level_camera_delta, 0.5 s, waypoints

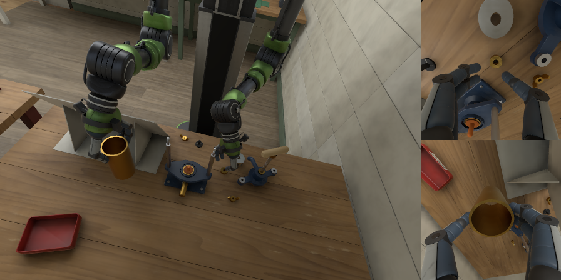R -199 493 325, 0 100 0, 39 0 92, 61, tips 0 -40 145, 12 38 146, -12 39 147. L 152 677 417, 0 100 1, 52 1 -85, 36, tips 0 28 146, 12 -26 147, -12 -26 147. Base. Camera 742, 11 79 61, 99 -14 0

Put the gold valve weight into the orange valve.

R500498500500500500485t500527494i500477496m500477495 L512502496498500499501t500500500i500500500m500500500 B500500500
